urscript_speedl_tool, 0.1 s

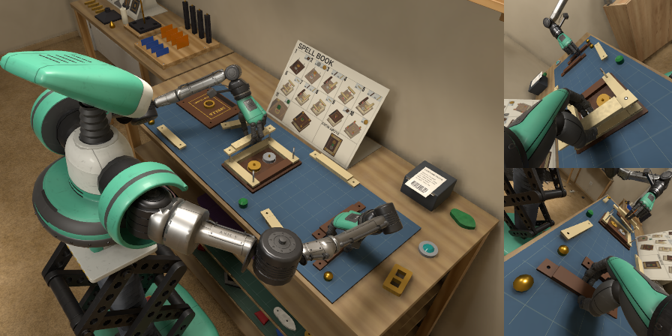R 253 1056 777, 0 100 0, -67 0 74, 26, tips 15 25 125, 24 65 125, 6 66 125, -10 40 63, -21 39 57. L -7 986 1171, 0 100 0, -62 0 79, 27, tips 15 -26 124, 24 -68 125, 6 -68 125, -10 -40 64, -21 -39 57. Base. Camera 1081, 0 70 72, 100 0 0

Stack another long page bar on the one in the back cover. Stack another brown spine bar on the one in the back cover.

speedl(in_tool([0.000, 0.000, 0.000, 0.00, 0.00, 0.00]), a=5) # right
rq_move(196) # right
set_thumb([0.000, 0.000, 0.000]) # right
set_index([0.000, 0.000, 0.000]) # right
set_middle([0.000, 0.000, 0.000]) # right
set_ring([0.000, 0.000, 0.000]) # right
set_little([0.000, 0.000, 0.000]) # right
speedl(in_tool([-0.002, -0.001, 0.044, 0.00, 0.00, 0.00]), a=5) # left
rq_move(189) # left
set_thumb([0.000, 0.000, 0.000]) # left
set_index([0.000, 0.000, 0.000]) # left
set_middle([0.000, 0.000, 0.000]) # left
set_ring([0.000, 0.000, 0.000]) # left
set_little([0.000, 0.000, 0.000]) # left
set_base([0.000, 0.000, 0.00])
